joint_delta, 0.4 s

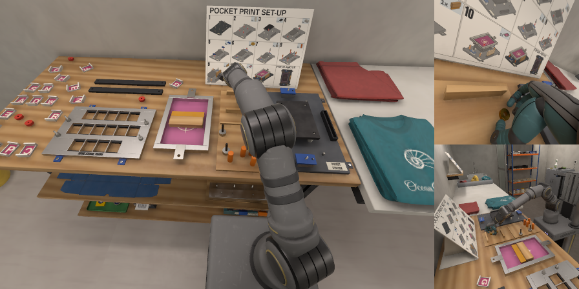R joints -26 42 -18 71 -25 49 82, 634 73 6, 9 8 -99, 64 -77 0, 16, tips 14 19 91, 14 60 91, 5 37 62. Torso joints 419. Base. Head 3 54. Camera 13 162 543, 58 3 -81, 5 -100 0

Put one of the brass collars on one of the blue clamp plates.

R500500500500500500500493t500505500i501494500m500500500 B500500500
